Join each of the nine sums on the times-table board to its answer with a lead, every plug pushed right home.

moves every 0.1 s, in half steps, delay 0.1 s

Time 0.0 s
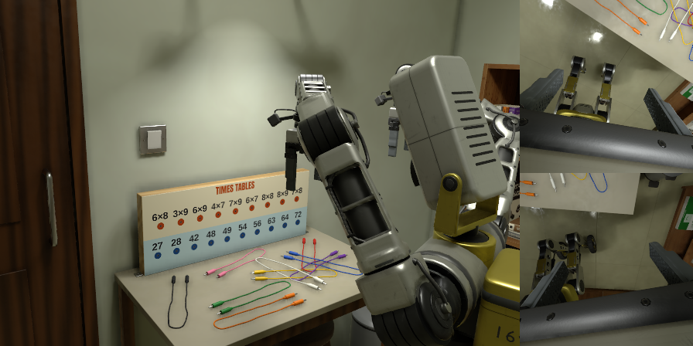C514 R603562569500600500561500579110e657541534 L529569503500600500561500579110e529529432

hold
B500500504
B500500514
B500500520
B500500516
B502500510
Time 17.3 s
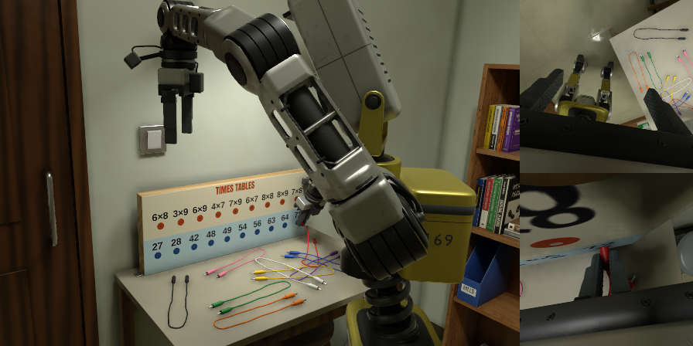C514 R544651654473589537581500558010e572600562 L463538467500600500508500600110e501497408

hold
hold
R501498497501500502515
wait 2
R501498497500500500500
hold
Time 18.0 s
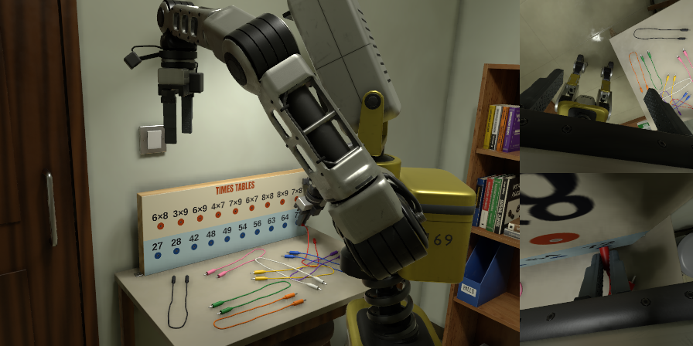C514 R544651654473589538581500558025e572600562 L463538467500600500509500600110e501497407

R502498499
hold
hold
hold
R506484487500498500500
R509470470500494500500
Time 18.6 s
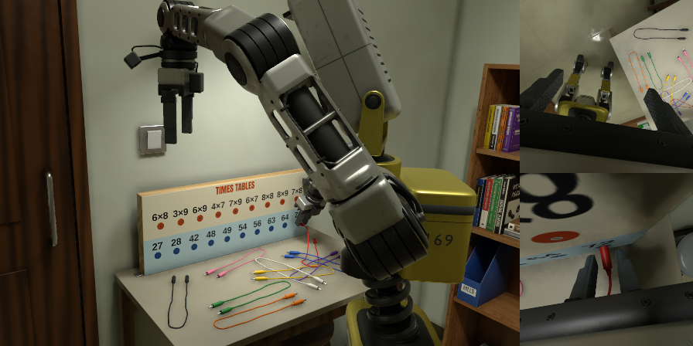C514 R544650654473588538581500558025e573600561 L463538467500600500509500600110e501497407

R509472444500480500500
R504484419500466500500
R499502398500456500500
R493514390500448500500
R490522389500446500500
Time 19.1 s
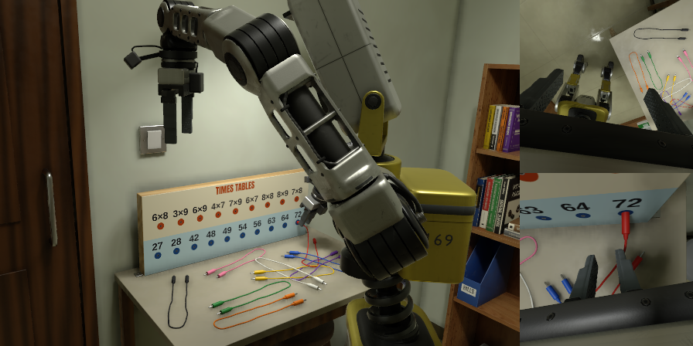C514 R545646634464588530563499578025e586608547 L463538467500600500509500600110e501497407

R489528398498448501500
R484536424498460501500
R482536454498476501500
R489524479498488501500
hold
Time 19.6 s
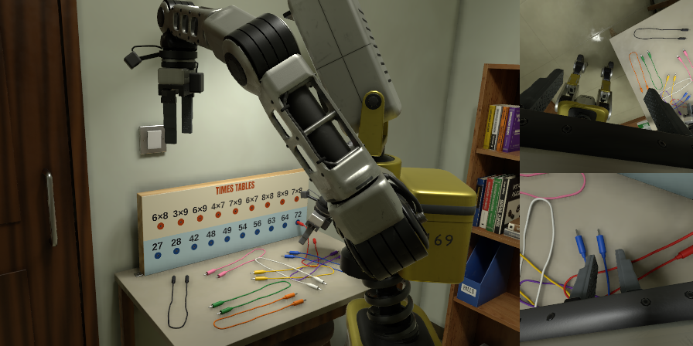C514 R541654614456588516533500594025e591612538 L463538467500600500509500600110e501497407

hold
hold
R492516503500504500500
R484530505500506500500
R480540506
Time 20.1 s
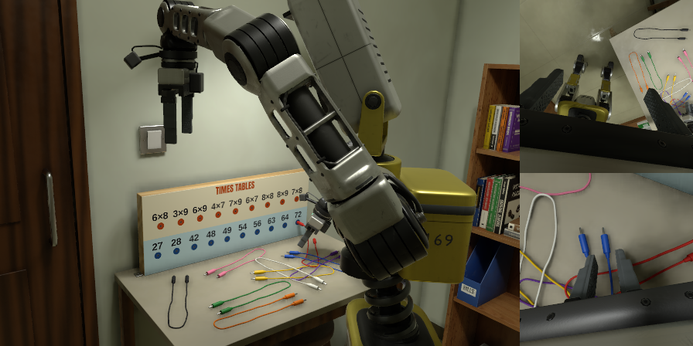C514 R540657614456588516534500594025e589613538 L463538467500600500509500600110e501497407

R478538507502502499500
R484532505
R491520504
R497510502
hold
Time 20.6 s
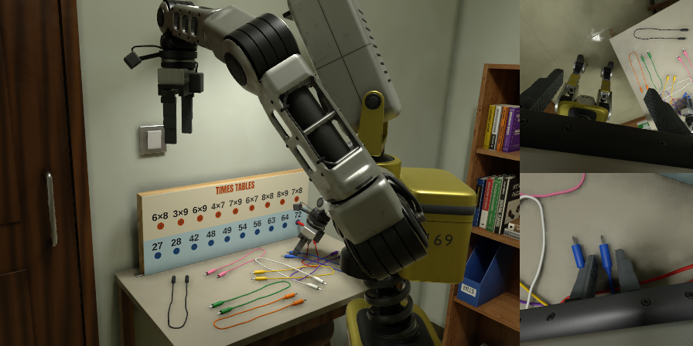C514 R536664616456588517535500594026e586614539 L463538467500600500509500600110e501497407

R499502498500500500474
hold
R500502500
hold
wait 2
R501482502500502500500
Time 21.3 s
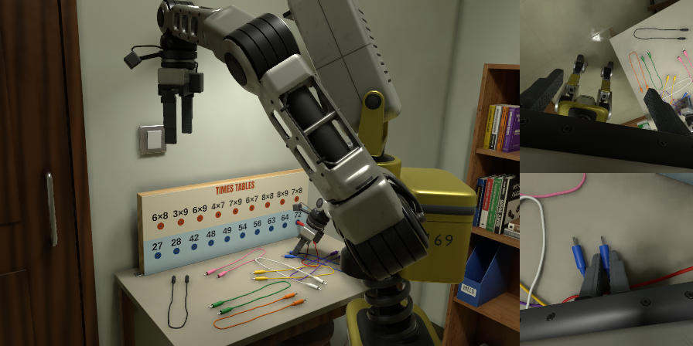C514 R536664616456588517535500594010e586614539 L463538467500600500509500600110e501497407

R502458506500506500500
R504436521500522500500
R509428537500538500500
R512438547500550500500
R511456555500556500500
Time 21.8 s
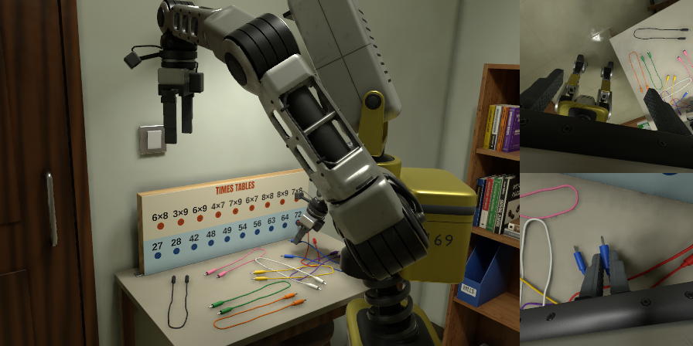C514 R538651621460588525553500585010e586612542 L463538467500600500509500600110e501497407

R504480564500554500500
R494500568500548500500
R485518557500530500500
R483524540500512500500
R489516519
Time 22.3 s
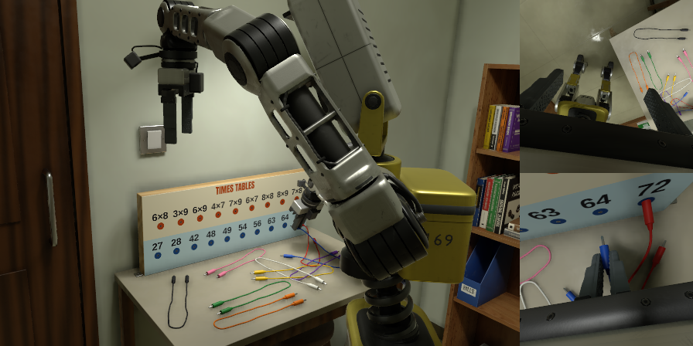C514 R537649637473589538581500558010e577611550 L463538467500600500509500600110e501497407

R496506505
hold
hold
R500500500
R498500501503500501500
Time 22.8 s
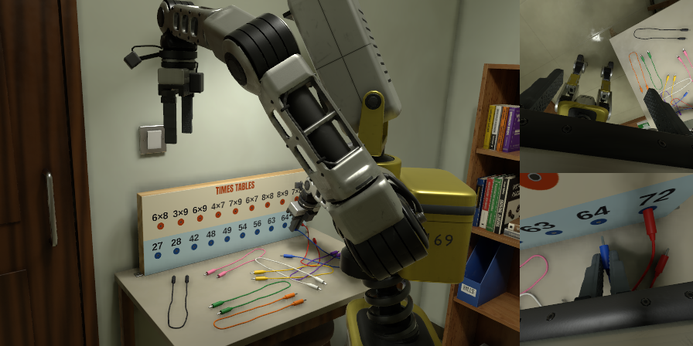C514 R536651638473588538581500558010e576611550 L463538467500600500509500600110e501497407

R494502506510502508500
R490504514518502512500
R488502518
R486500519505500504500
R486498519
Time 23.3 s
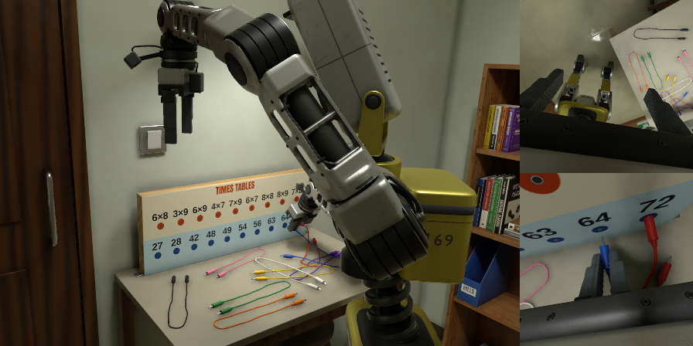C514 R534651641468583546582500557010e575612549 L463538467500600500509500600110e501497407

R490500514500500500500
R493500512
hold
R498500504
hold
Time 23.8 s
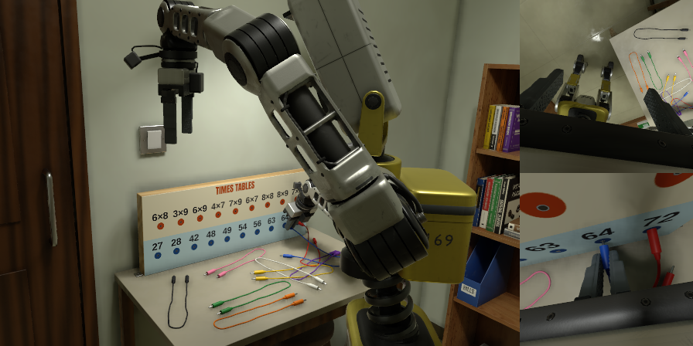C514 R532651643468583546582500558010e574611551 L463538467500600500509500600110e501497407

R498500504
R493500512
R488500518
R483500525
R479500530
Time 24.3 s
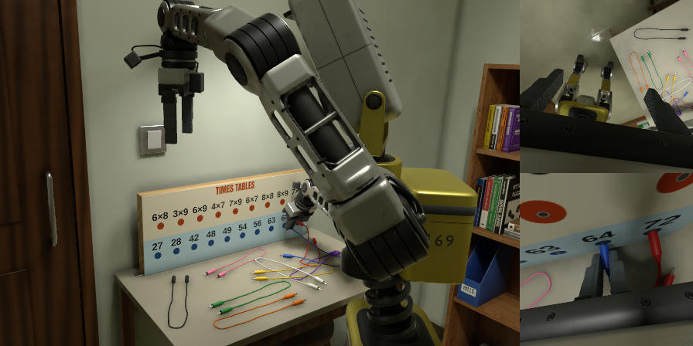C514 R531651645469584544582500558010e572610553 L464538466500600500509500600110e501497407

R481498526
R485498521
R495498508
R506498494
R506498491
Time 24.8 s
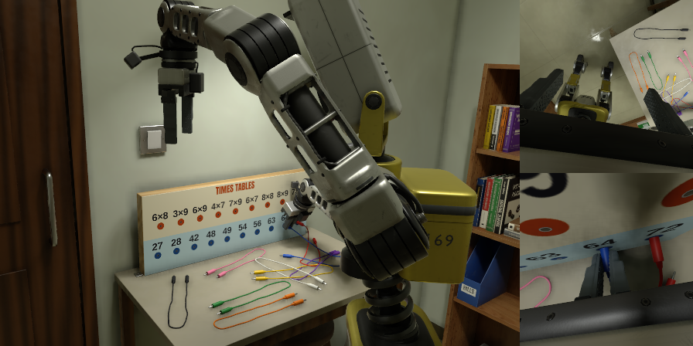C514 R531651645468583546582500557010e572611552 L463538467500600500508500600110e501497407

hold
hold
hold
R505498492497500499516
hold
hold
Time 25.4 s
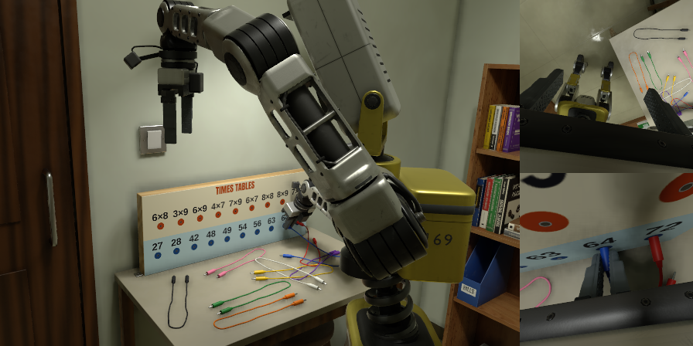C514 R531651645468583546582500557026e573611551 L463538467500600500509500600110e501497407

hold
hold
hold
hold
R505484485500496500500
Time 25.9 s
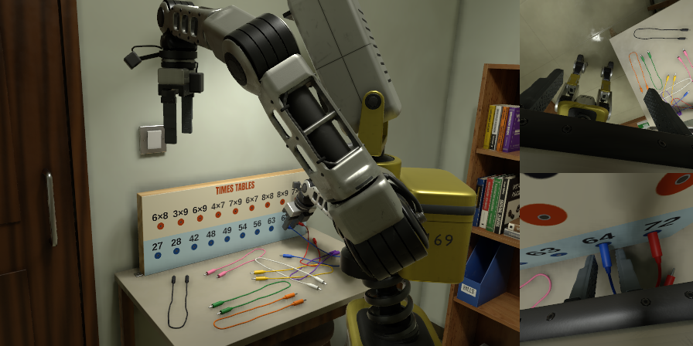C514 R531651644468583546582500557026e573611551 L463538467500600500509500600110e501497407

R505470468500490500500
R499472439499476498500
R484482413498460497500
R472494397497448495500
R463504391495440496500
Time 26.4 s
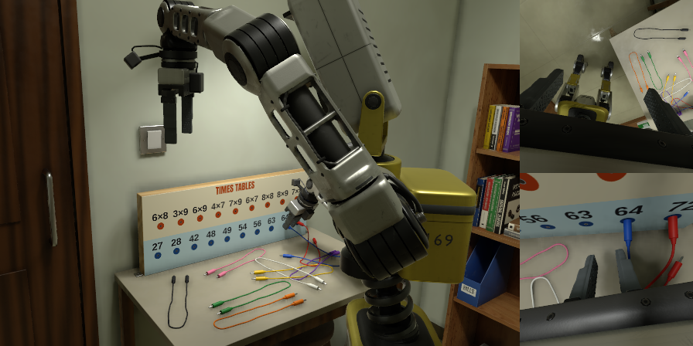C514 R529645627459584535564499577026e582613544 L463538467500600500509500600110e501497407

R461510387495438496500
R461512387498436497500
R462514386497436495500
R462514386497436495500
R462516389500438496500e510502489
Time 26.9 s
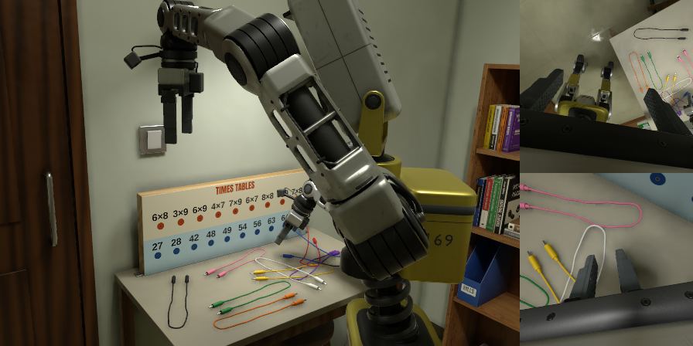C514 R518648597451587506512499599026e589613538 L463538467500600500509500600110e501497407

R463520395500442496500e503504493
R468526421498456497500
R473530451499472498500
R483520478
R494508494500496500500
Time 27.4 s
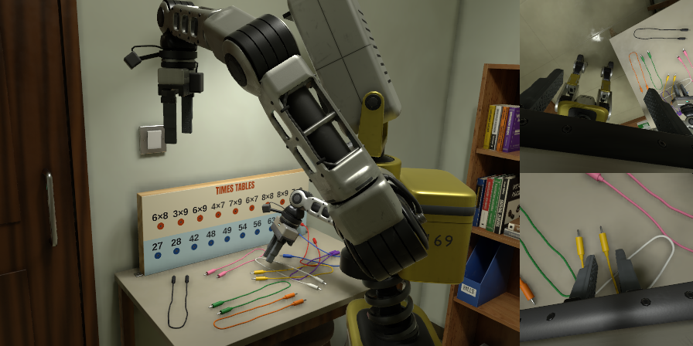C514 R511654579454588490478500597026e589614536 L463538467500600500509500600110e501498408

hold
R500500500
R500502500
R492514498
R484528498
R481538496
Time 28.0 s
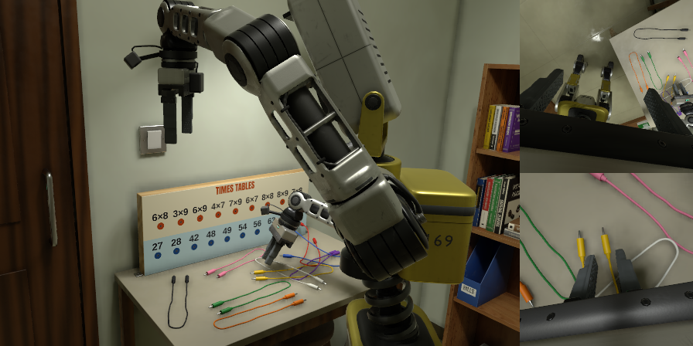C514 R509656579454588489477500597026e587615536 L463538467500600500509500600110e501498408

R480540494
R485532495
R492520498
R496508500500502500500
R497502499
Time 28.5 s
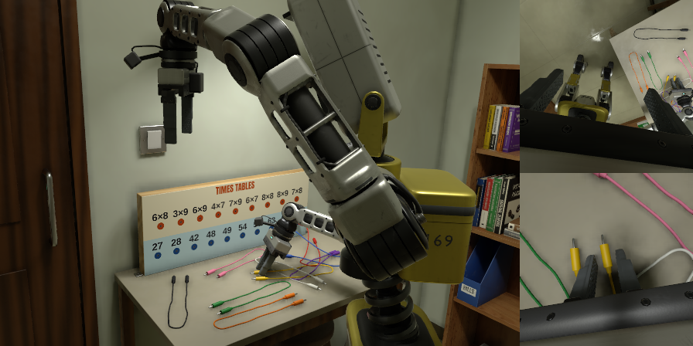C514 R506664578454588489477500597026e585617536 L463538467500600500509500600110e501498408

R497502499500500500474
hold
hold
hold
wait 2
R502478503500504500500
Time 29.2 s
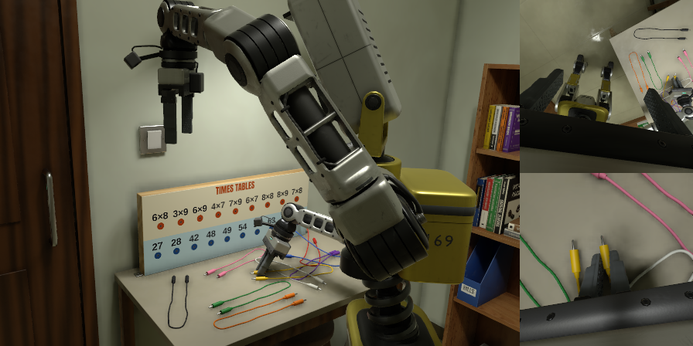C514 R505664578454588489478500597010e584617536 L463538467500600500509500600110e501498408

R506454513500510500500
R518440539500528500500
R529442563500546500500
R537456576500558500500
R540468584500564500500e492506495
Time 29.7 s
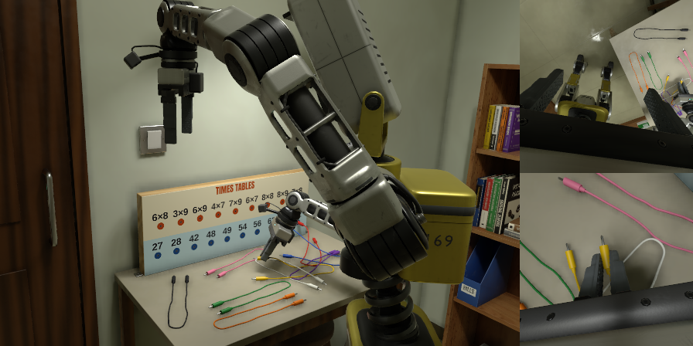C514 R510652588453588501503500600010e586616537 L463538467500600500509500600110e501498408

R541478585500566500500e484508498
R541480585500564500500e482506505
R542482587500564500500
R540486588500564500500
R533498591502560499500
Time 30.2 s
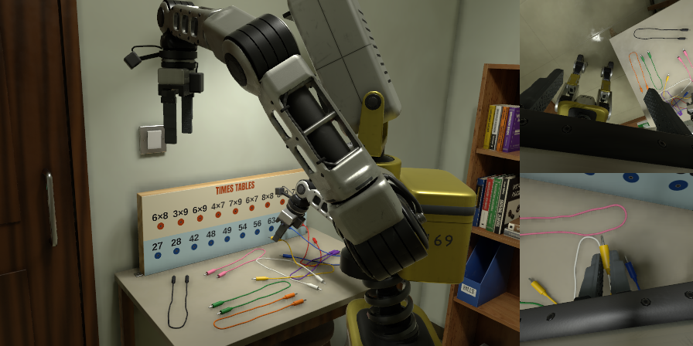C514 R521646610461588527559501581010e581617539 L463538467500600500509500600110e501498407

R518510591502552499500
R502522573502534499500
R488526548502516499500
R486518523
R493506507500500500500
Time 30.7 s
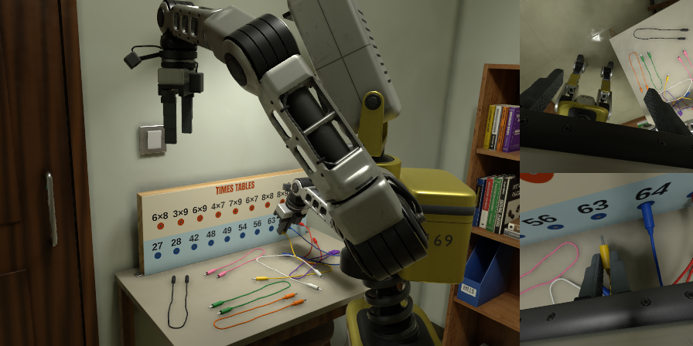C514 R523650629473588539582500557010e573616546 L463538467500600500509500600110e501498407

R500502500
hold
hold
hold
R493500507
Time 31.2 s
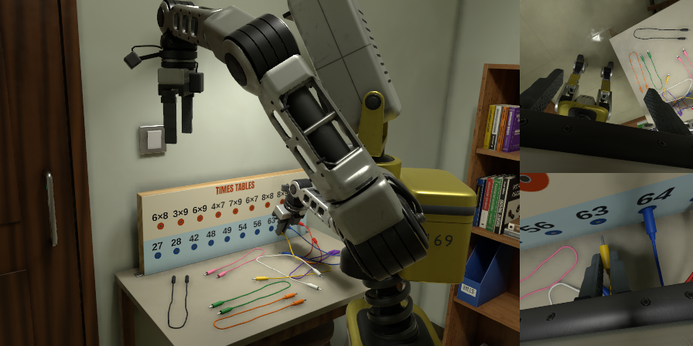C514 R523651629473588538582500558010e573615546 L463538467500600500509500600110e501498407

R486500516501500502500
R484500520
R486500519
R488498518
R489498516
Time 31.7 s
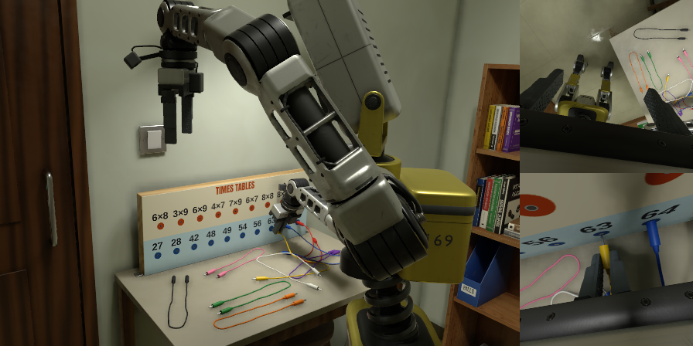C514 R520651633472588538582500558010e569614550 L463538467500600500509500600110e501498407

R487500520
R484500523
R481500526
R479502530
R480500527
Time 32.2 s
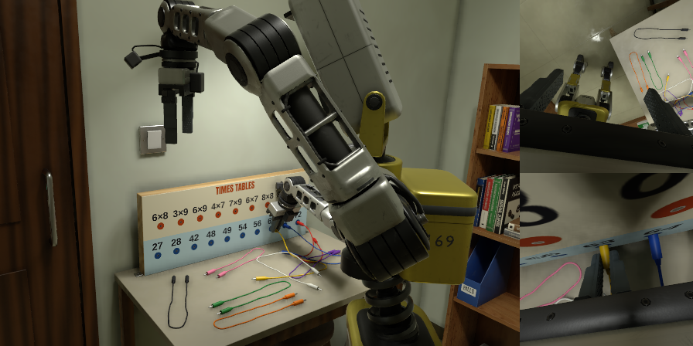C514 R518651636474589536582501558011e566611553 L464537466500600500509500600110e501498407

R483498525
R490498514
R498498504
R498498501
hold
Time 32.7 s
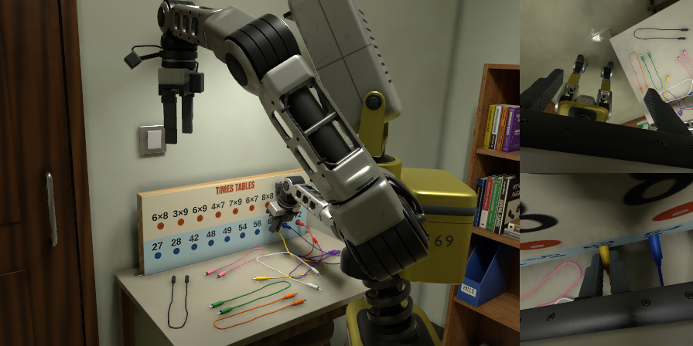C514 R518651636473589537582500558010e567612552 L463538467500600500508500600110e501498408

R497498502504500502500
hold
R497496502503500501515
hold
R498498501
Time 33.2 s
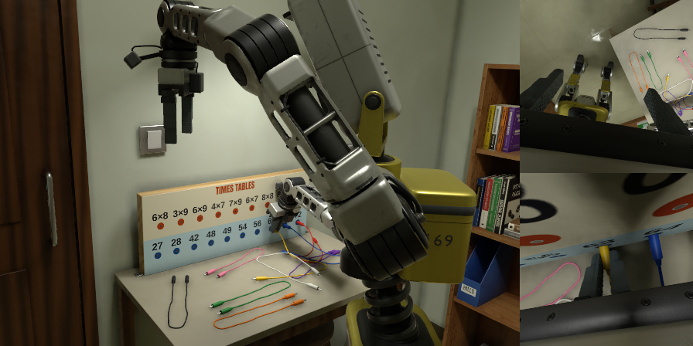C514 R518651636473588539582500558026e567612552 L463538467500600500508500600110e501498408

R502502499501500502500
hold
hold
hold
R512484492500502500500
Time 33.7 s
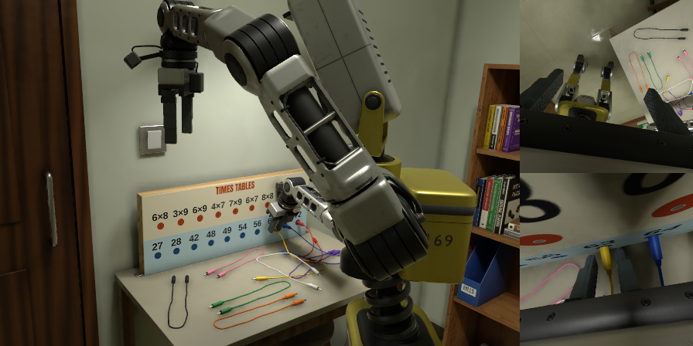C514 R518651636472588539582500558025e567613551 L463538467500600500509500600110e501498407

R527468487500506500500
R557472492500514500500
R584486501497524499500
R603502508497532499500
R611514514500534500500
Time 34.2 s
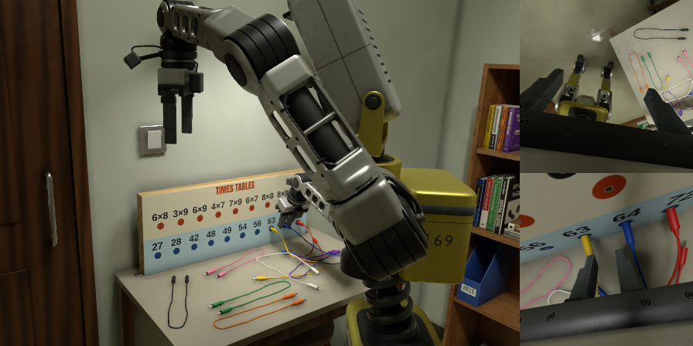C514 R532645635478588542589500546025e575614547 L463538467500600500509500600110e501498407

R612522518500534500500
R603528519499534498500
R575532520499526498500
R545534518500516500500
R519522511
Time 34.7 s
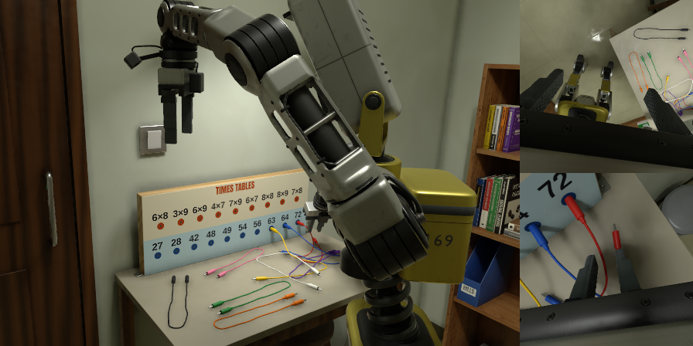C514 R557653639490588546598500520025e579614544 L463538467500600500509500600110e501498407

hold
hold
hold
R499514510
R498530518
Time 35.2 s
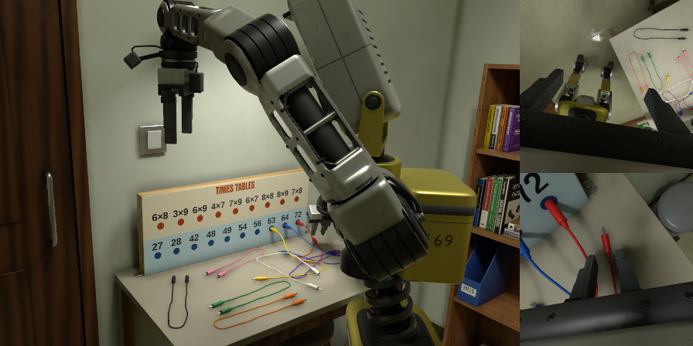C514 R559655641491588546598500519025e578614545 L463538467500600500509500600110e501498407

R495540522499502498500
R495540522
R498530516502500499500
R498520508
R499510503
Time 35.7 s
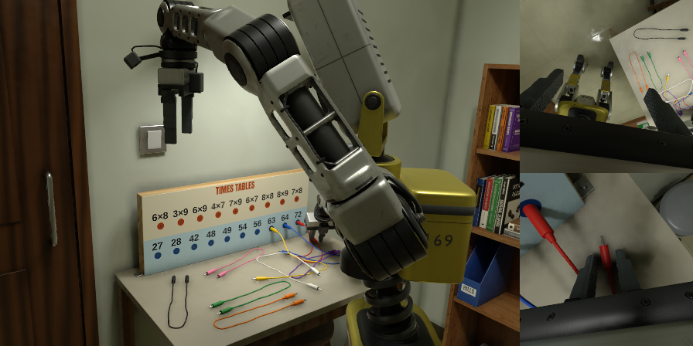C514 R558664645492588546598500518025e575613549 L463538467500600500509500600110e501498407

hold
R498502501500500500474
hold
hold
hold
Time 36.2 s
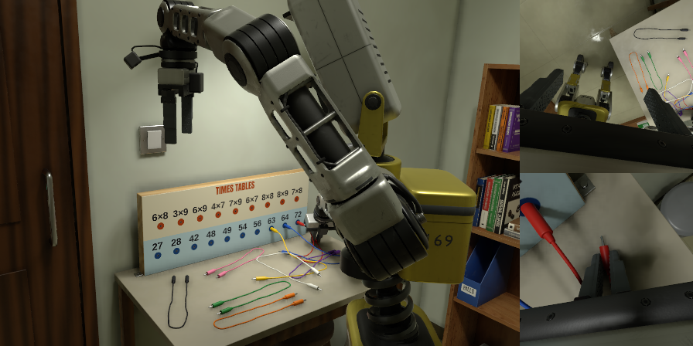C514 R558664645492588547598500518011e574613549 L463538467500600500509500600110e501498407

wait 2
R502478499
R504452495500498500500
R508428478500490500500
R506416458498480501500
R482412447498472501500
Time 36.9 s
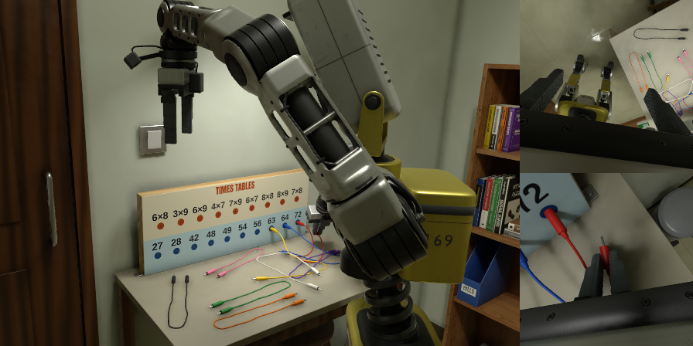C514 R559651641488588546597500525011e580613546 L463538467500600500509500600110e501498408

R453412445500466500500
R434416452500464500500
R426424462500466500500
R421436484498470501500
R422452505498476501500
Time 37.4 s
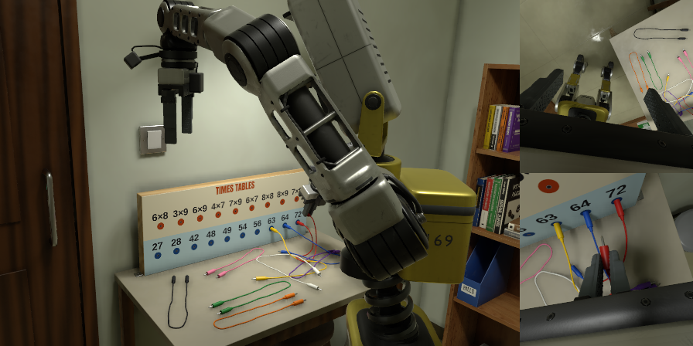C514 R542630630475588540585500553011e583610548 L463538467500600500509500600110e501498408

R437476524500486500500
R457494533
R480500525
R494500509500500500500
hold
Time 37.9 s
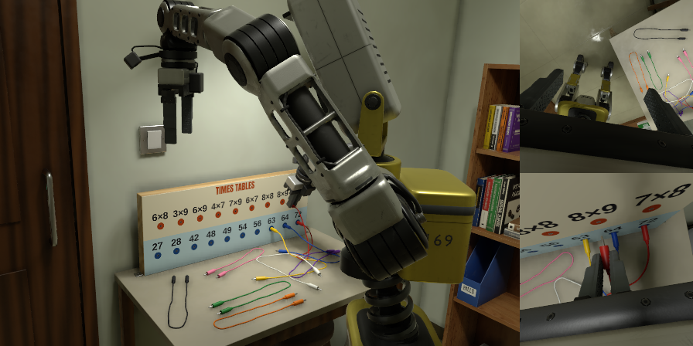C514 R533627636473588538582500558011e577606555 L463538467500600500509500600110e501498407

R500500500
hold
R494502509
R488500515
R486500519
R487500520
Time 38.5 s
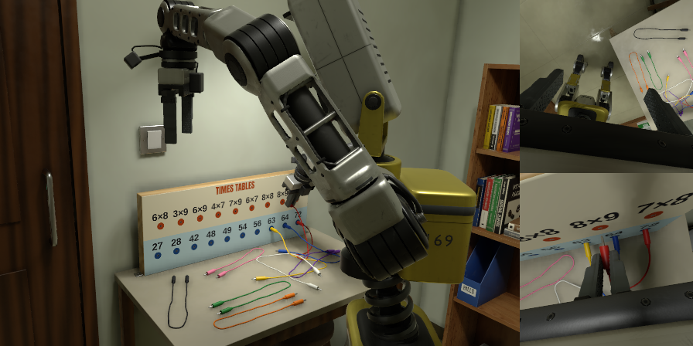C514 R531627638473588538582500558011e576604557 L463538467500600500509500600110e501498407

R488500518
R486498516
R486500519
R484500523
R481500526
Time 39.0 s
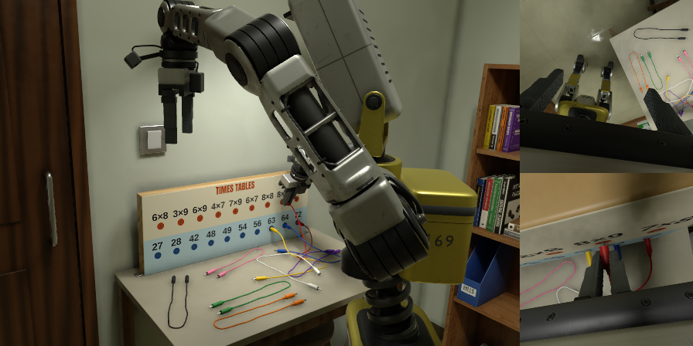C514 R528627642474589537582500558011e573602561 L464537466500600500509500600110e501498407

R477500531
R481500526
hold
R493500512
R502498499
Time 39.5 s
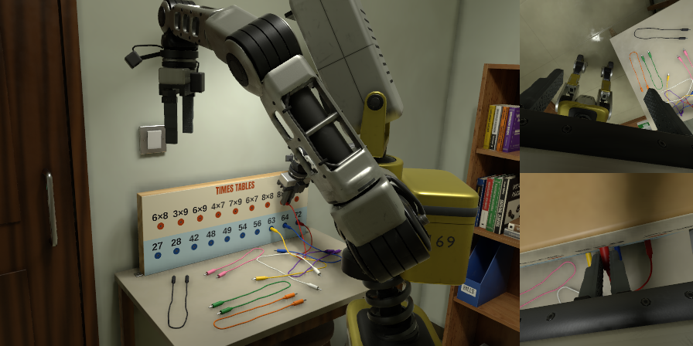C514 R528627643475590536582500558011e572600562 L464538466500600500509500600110e501498407

R502498496
hold
hold
hold
R501498497501498502515
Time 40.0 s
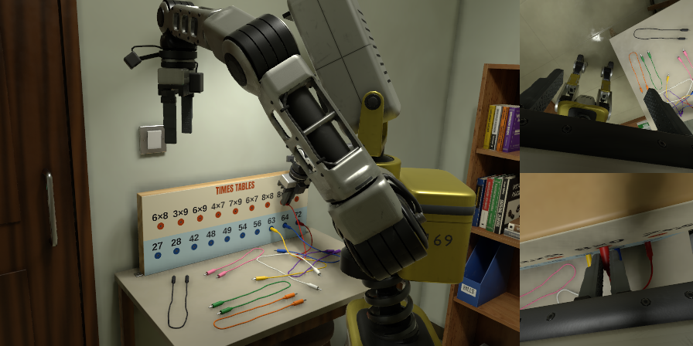C514 R528627643473589538582500558011e573602560 L463538467500600500508500600110e501498408

hold
hold
hold
hold
hold
R510478489500502500504
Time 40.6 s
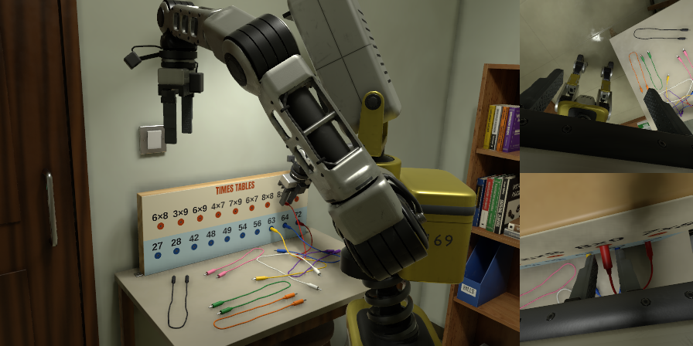C514 R528627642472588538581500558026e573602560 L463538467500600500509500600110e501498407

R520458475500506500500
R536458460500524500500
R550476451499542498500
R553508456498556501500
R549534466498564501500
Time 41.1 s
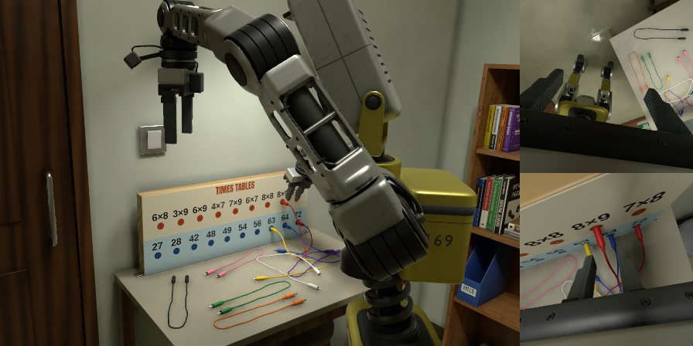C514 R536619633482588544592500539030e577608553 L463538467500600500509500600110e501498408

R545550473500568500500
R543552475500568500500
R543554475500568500500
R543556475499568498500
R543556475499568498500
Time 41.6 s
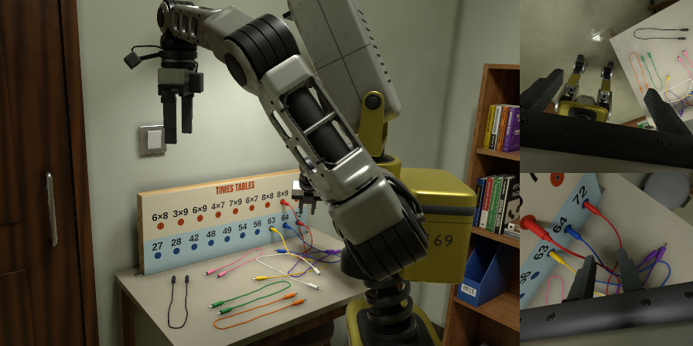C514 R548633626510588546598500478030e574617543 L463538467500600500509500600110e501498408

R542558473500568500500
R544560472500568500500e478518476
R543562475500564500500e479514483
R540560484500552500500
R532554491500536500500
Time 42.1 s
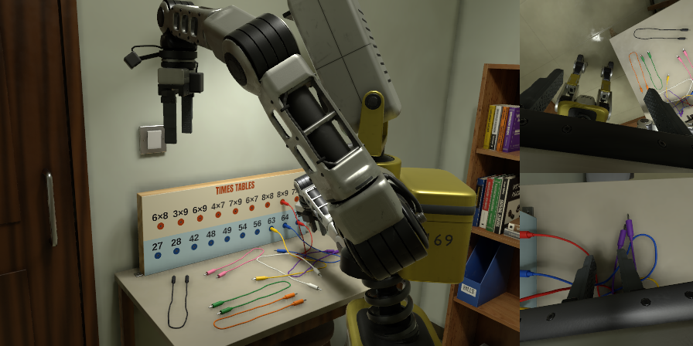C514 R560649619535588532568500426030e568622538 L463538467500600500509500600110e501498407

R518532498500518500500
hold
R500500500
hold
R501502502498500501494
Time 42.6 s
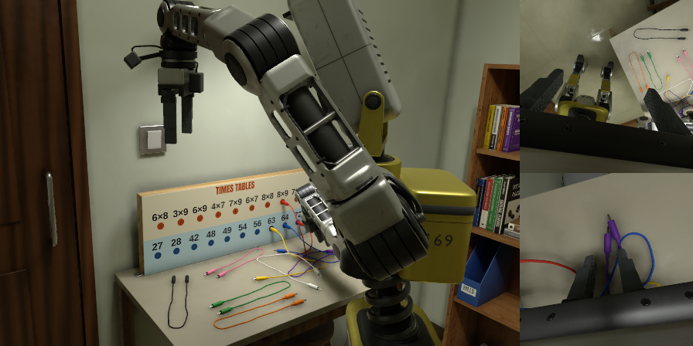C514 R563655618538588527558500419030e567622537 L463538467500600500509500600110e501498407

R507510507492500510500
R514518515487500520500
R515530516489500519500
R513538513493500512500
R510532508496500505500
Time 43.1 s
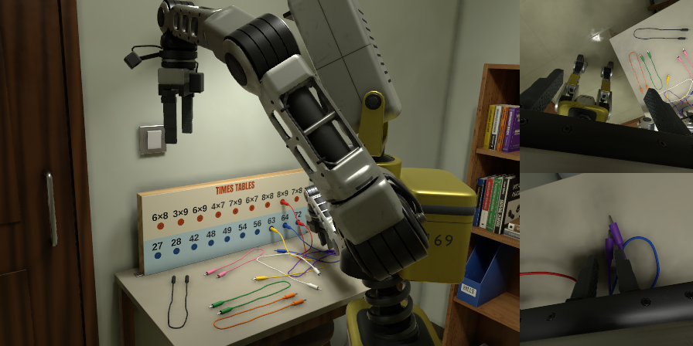C514 R566661621527594520558500419024e566620541 L463538467500600500509500600110e501498407

R506520506
R504510502
hold
R502502499500500500476
hold
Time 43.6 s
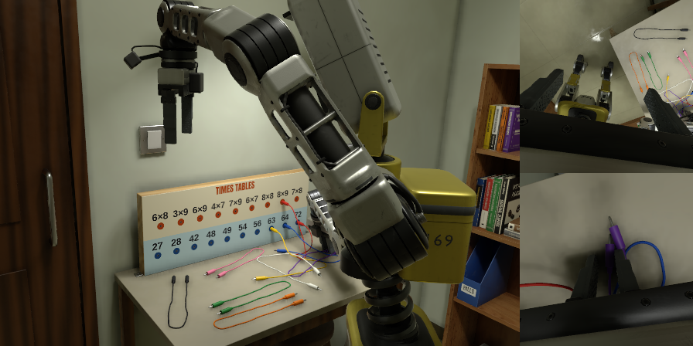C514 R567663622526594519558500419015e567620541 L463538467500600500509500600110e501498407

hold
hold
hold
hold
R498476501500496500500
R498448504501490497500
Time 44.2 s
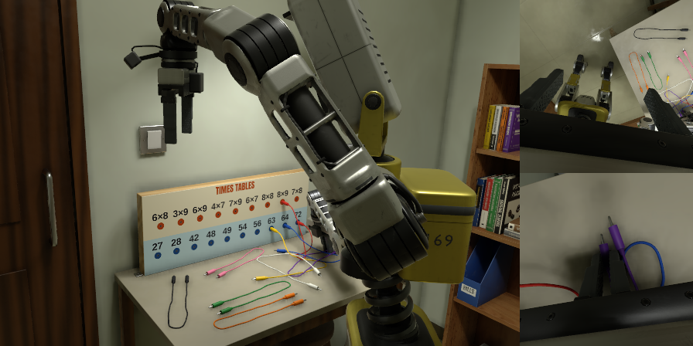C514 R567662622526594519559500419010e567620541 L463538467500600500509500600110e501498407

R491424513502470496500
R486418519502450496500
R484422523505440497500
R484430523505436497500e542480513
R481438522505434497500e542478513
